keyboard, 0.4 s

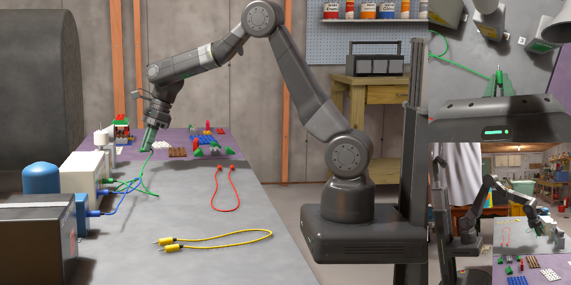R -216 349 1645, -34 93 -17, -44 0 90, 13. Base. Camera 1189, 0 20 98, 100 1 0

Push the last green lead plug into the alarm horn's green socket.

> a43 f18 w58 e15 x13
